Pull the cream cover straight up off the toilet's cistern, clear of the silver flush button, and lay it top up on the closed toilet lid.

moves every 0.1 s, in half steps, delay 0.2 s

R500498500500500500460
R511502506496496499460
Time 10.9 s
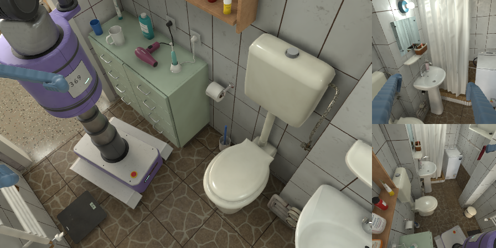C559 R414615315583549474459524412190e338478406

R528508516492490499460
R552518528485484499460
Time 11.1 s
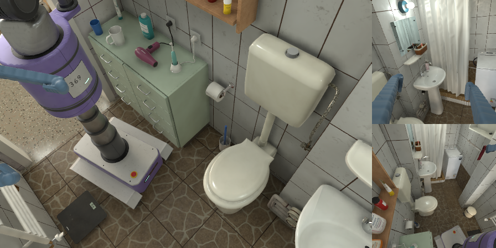C559 R414615315584548474459524412172e338478406

R573526539480476497460
R591532550476472496460
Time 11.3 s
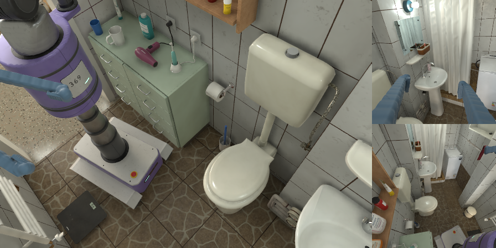C559 R418617317585547476463520409138e339478404

R600536553472468495468
R607538559470466494500
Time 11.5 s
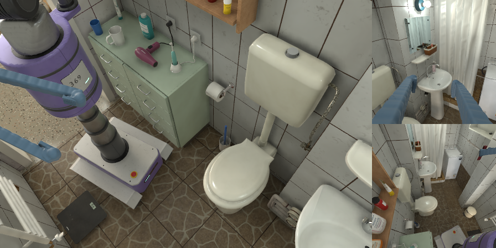C559 R429621323588544481474510404088e341481396

R607540557472468495500
R607540557474468495500
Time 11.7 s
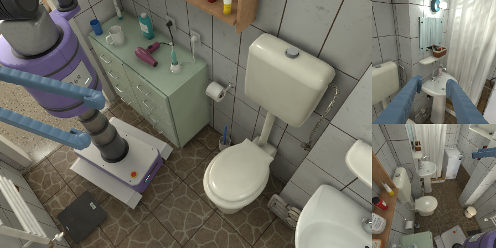C559 R438625327590542486484502401072e343482392

R609538560472468497500
R609538558472468497500
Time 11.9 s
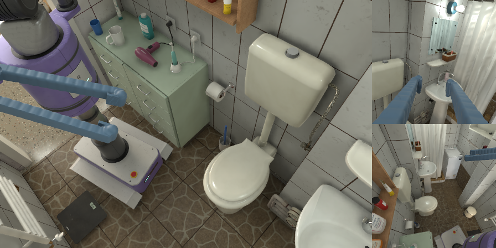C559 R450629333591540492495492400072e348486383

R607538557474468495500
R607540557474468495500
